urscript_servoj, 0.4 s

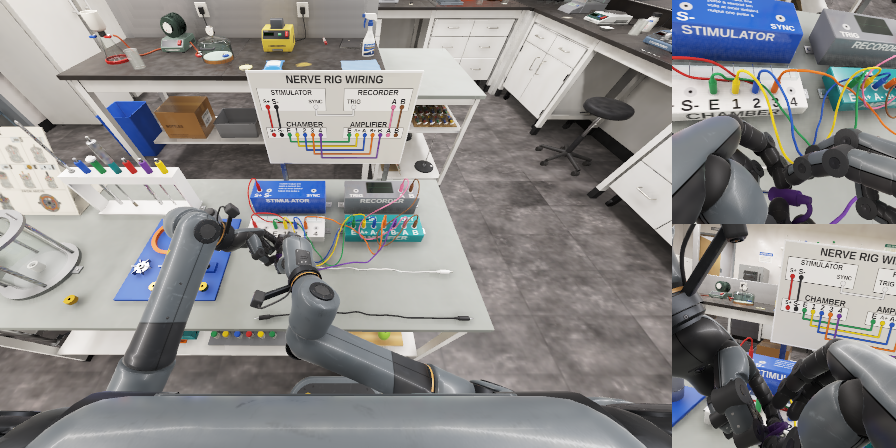R joints 5 13 -67 113 -42 -60 91, 421 139 159, 36 51 -78, 93 -9 36, 24, tips 16 28 123, 25 69 124, 6 69 124, -13 40 67. L joints -4 23 -5 126 54 -93 50, 427 149 131, -41 -69 -60, -84 3 54, 0, tips 15 -36 106, 25 -56 109, 6 -45 64, -14 -43 57. Torso joints 714. Base. Head 0 52. Camera 126 0 662, 62 0 -79, 0 -100 0
servoj([0.0896, 0.2270, -1.1681, 1.9727, -0.7376, -1.0428, 1.5902]) # right
rq_move(191) # right
set_thumb([0.016, 0.028, 0.123]) # right
set_index([0.025, 0.069, 0.124]) # right
set_middle([0.006, 0.069, 0.124]) # right
set_ring([-0.013, 0.040, 0.067]) # right
servoj([-0.0731, 0.4014, -0.0822, 2.1994, 0.9506, -1.6298, 0.8813]) # left
rq_move(255) # left
set_thumb([0.015, -0.036, 0.106]) # left
set_index([0.025, -0.056, 0.109]) # left
set_middle([0.006, -0.045, 0.064]) # left
set_ring([-0.014, -0.043, 0.057]) # left
set_torso([0.714])
set_base([0.000, 0.000, 0.0000])
set_head([-0.0002, 0.9067])

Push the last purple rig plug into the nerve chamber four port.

servoj([0.0935, 0.2256, -1.1709, 1.9592, -0.7377, -1.0381, 1.6004]) # right
rq_move(172) # right
set_thumb([0.017, 0.021, 0.124]) # right
set_middle([0.006, 0.069, 0.125]) # right
servoj([-0.0696, 0.4008, -0.0865, 2.2014, 0.9487, -1.6308, 0.8877]) # left
set_thumb([0.020, -0.045, 0.103]) # left
set_index([0.024, -0.047, 0.103]) # left
set_ring([-0.013, -0.043, 0.057]) # left
